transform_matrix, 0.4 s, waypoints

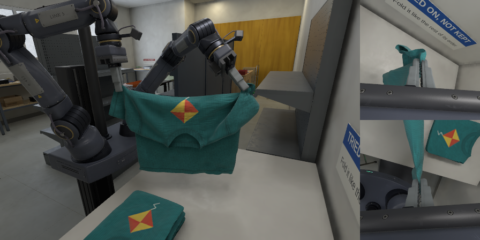R 319 -183 1202, 10 0 -100, 36 -93 4, 3. L 671 -43 1200, 67 -18 -72, 24 -86 45, 3. Base. Camera 770 -631 1302, -44 83 -33, 89 46 -3
right matrix: 0.927 0.362 0.100 0.319 0.364 -0.931 -0.003 -0.183 0.092 0.039 -0.995 1.202; gripper: 0.003
left matrix: 0.698 0.243 0.674 0.671 0.477 -0.859 -0.184 -0.043 0.535 0.450 -0.715 1.200; gripper: 0.003
base: 0.000 0.000 0.000

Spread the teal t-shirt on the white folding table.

right matrix: 0.975 0.215 0.061 0.314 0.216 -0.976 -0.004 -0.176 0.059 0.017 -0.998 1.193; gripper: 0.005
left matrix: 0.709 0.115 0.696 0.680 0.360 -0.908 -0.217 -0.094 0.607 0.404 -0.684 1.189; gripper: 0.000
